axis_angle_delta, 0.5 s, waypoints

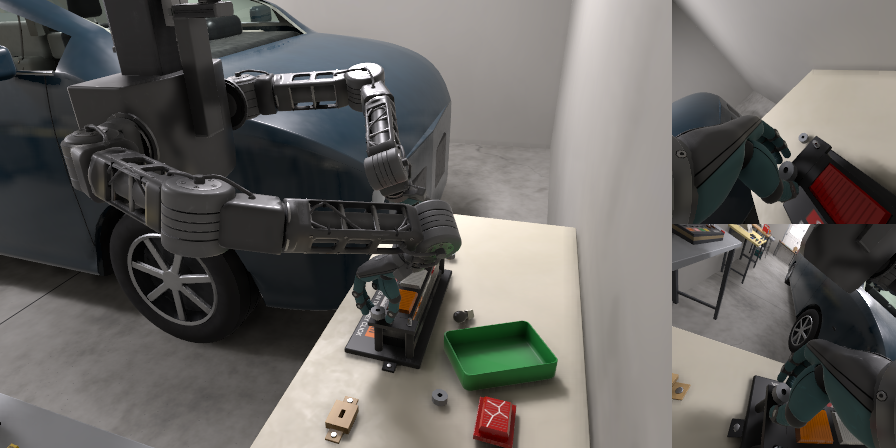R 541 -169 961, 1 1 -100, -94 35 -1, 35, tips 15 22 124, 24 71 125, 6 72 125, -10 40 66. L 540 132 966, 0 1 -100, -28 -96 -1, 35, tips 16 -22 125, 24 -72 125, 7 -72 125, -10 -41 66. Base. Camera 770 -866 1517, -36 82 -45, 93 37 -6

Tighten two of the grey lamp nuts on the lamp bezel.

right position: -0.1 -0.1 0.0; rotation: -0.89 -0.40 -0.22 0.4; gripper: 2.5; thumb: 0.0 0.5 0.0; index: 0.0 -0.4 0.0; middle: 0.0 -0.5 0.0; ring: 0.0 0.0 0.0
left position: 0.0 -0.1 0.0; rotation: -0.07 0.28 -0.96 0.3; gripper: 2.3; thumb: -0.1 -0.6 0.0; index: 0.0 0.5 0.0; middle: 0.0 0.6 0.0; ring: 0.0 0.0 0.0
base: 0.0 0.0 0.0
